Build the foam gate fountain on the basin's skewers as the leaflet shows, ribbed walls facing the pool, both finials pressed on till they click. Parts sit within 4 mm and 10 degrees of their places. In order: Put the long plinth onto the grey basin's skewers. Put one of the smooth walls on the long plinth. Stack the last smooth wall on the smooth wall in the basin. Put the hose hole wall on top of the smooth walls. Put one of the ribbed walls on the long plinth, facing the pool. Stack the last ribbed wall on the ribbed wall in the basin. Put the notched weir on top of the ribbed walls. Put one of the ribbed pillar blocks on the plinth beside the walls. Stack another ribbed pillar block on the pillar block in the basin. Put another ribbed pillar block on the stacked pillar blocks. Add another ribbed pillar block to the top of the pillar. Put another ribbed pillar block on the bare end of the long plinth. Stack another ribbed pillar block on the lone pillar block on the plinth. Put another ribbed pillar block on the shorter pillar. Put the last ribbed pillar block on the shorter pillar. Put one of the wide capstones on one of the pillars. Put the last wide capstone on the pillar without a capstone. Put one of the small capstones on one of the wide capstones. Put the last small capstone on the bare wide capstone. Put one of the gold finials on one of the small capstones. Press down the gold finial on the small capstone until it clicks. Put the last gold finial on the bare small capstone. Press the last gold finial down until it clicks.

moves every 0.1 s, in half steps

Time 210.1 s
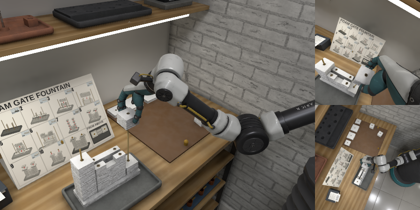C534 R483622415483597484431500573048t516514624i524577625m506577625r490543556l478542551e576619393

hold
hold
hold
R502498499
R503498501
hold
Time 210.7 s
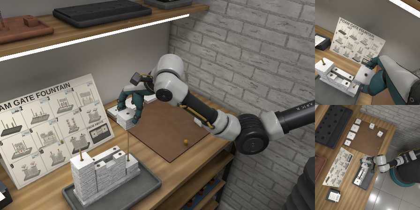C534 R483623415482597484431500573048t516514624i524577625m506577625r490543556l478542551e576619393

R504496499
Rt500521497i498490499
hold
R503500497
R503510497
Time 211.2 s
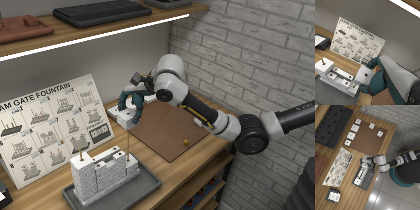C534 R483623415482597484431500573049t516514624i523577626m506577625r490543556l478542551e576619393

R501516497
R501520497
R501520497
R503522497
R504532499
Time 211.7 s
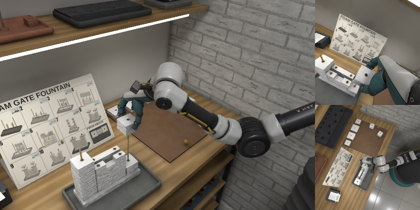C534 R483629415483597484431500573049t516514625i523577626m506577625r490543556l478542551e578622393

R504548499
R502562499
R504568499
R504564499
R504554499
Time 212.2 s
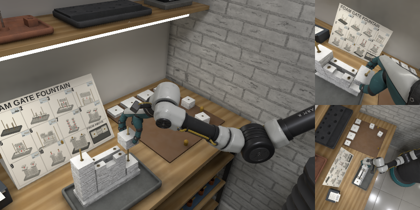C534 R483644415483597484431500573049t516514625i523577626m506577625r490543556l478542551e583628393

R502548499
R502550499
R504558499
R504564499
R504560499
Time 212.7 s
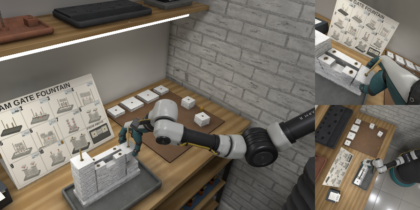C534 R483661415483597484431500573049t516514625i523577626m506577625r490543556l478542551e587632393

R504550499
R502530499
hold
R504500499
R504498499
hold
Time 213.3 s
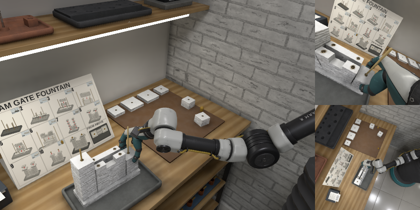C534 R483667415482597484431500573049t516513625i523578626m506577625r490543556l478542551e588633393

Rt500511499i500494499m500495499
Rt500499500i500499500m500499500
Rt500498500i500502500m500502500
Rt500496500i500504500m500504500
Rt499492500i500511500m500511500r500499502l500499501
Rt499490500i500512500m500512500r500497504l501497503
Rt499494500i500508500r500499505l501498506
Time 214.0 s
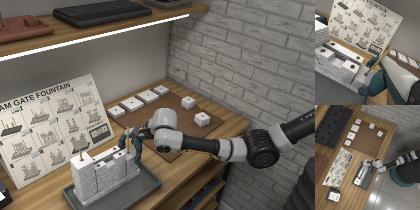C534 R483667415483597484431500573069t516504625i523588626m506588625r490542558l478541552e588633393

Rm500503500r500499503l501498505
R511490506t500503500i500499500m500498500r500499506l500499505
R528482521t500509500i500496500m500494500r500499504l500500502
R545478538500502500500t500501500i500501500m500499500r500500504l500500502
R558474548501506502500t500508500i500496500m500495500r500501500l501500500
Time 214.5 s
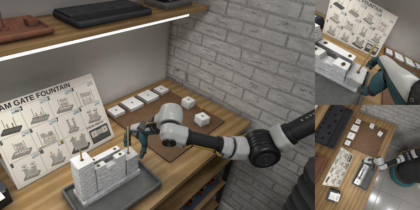C534 R489665421482597484432499574067t515507625i523590626m506587625r490540565l478539559e592636397

R568478559500516504500t500498500i500499500m500501500r500500501l501500501
R579484570500528506500
R586494576501540508500l500500501
R590500576502548510500
R590504576501552513500
